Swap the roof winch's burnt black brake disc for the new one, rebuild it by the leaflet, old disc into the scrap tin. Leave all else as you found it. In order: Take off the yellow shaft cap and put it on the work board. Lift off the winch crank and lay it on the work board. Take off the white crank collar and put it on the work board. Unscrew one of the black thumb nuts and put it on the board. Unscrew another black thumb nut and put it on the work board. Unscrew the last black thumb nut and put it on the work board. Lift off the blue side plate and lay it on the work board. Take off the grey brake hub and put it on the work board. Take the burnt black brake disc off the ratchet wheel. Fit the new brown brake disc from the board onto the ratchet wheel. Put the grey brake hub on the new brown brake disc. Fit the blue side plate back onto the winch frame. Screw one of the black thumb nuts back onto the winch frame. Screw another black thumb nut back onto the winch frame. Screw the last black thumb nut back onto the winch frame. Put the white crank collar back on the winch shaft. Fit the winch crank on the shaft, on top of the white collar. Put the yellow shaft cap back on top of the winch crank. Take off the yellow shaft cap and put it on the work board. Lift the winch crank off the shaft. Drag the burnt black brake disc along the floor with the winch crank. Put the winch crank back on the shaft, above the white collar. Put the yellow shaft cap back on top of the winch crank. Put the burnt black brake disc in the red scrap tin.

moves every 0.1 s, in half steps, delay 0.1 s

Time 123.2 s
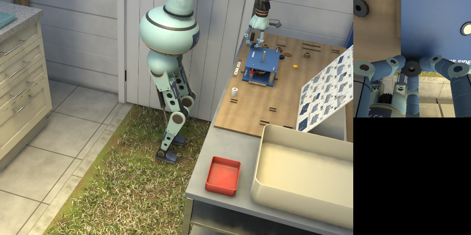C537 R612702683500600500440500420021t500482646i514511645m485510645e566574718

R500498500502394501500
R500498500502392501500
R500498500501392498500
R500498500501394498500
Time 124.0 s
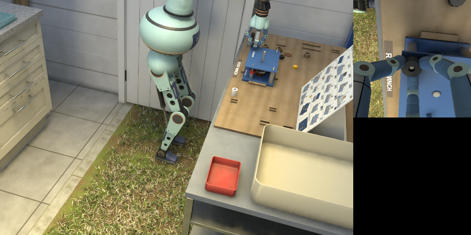C537 R612702683500600500576500435020t500481646i514511645m485510645e566574718

R498498499501392498500
R498498499501392498500
R498498499500392500500
R498498499500394500500
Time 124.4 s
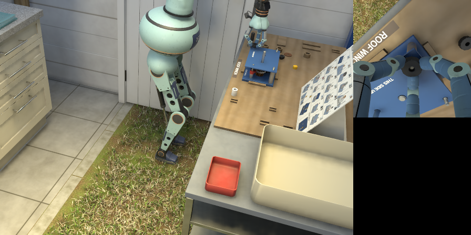C537 R612702684501600500598499520021t500481646i515511645m485510645e566574718

R500498497500394500500
R500498497500392500500
R500498497500392500500
R500498497500392500500i477481483m524482483
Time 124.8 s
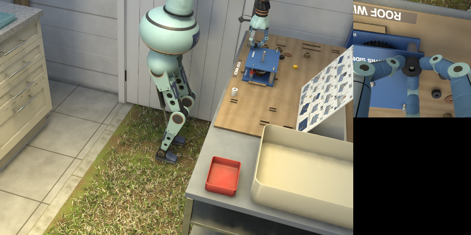C537 R612702684500600500553500585021t500482646i514511645m485510645e566574718

R501498498500392500500
R501498498501394498500
R500498497503392500500
R500498497500398500500t500523487
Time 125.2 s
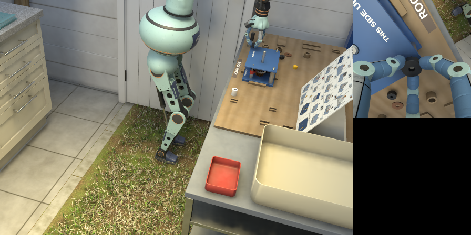C537 R612702684500600500476500597021t500481646i515511645m485510645e566574718

R501498498500438500500
hold
hold
hold
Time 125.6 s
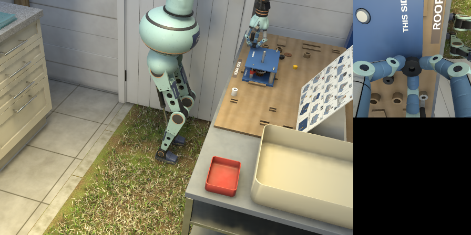C537 R612702684500600500434500575021t500482646i515511645m485510645e566574718

Rt500512495i487490493m513490493
R501500498500504500500t500501500i499500500m501500500
R501500498500508500500t500498500i502501500m498501500
R501500498500518500500t500496500i503502500m497501500
R500502500500552500500t500494500i505502500m495501500
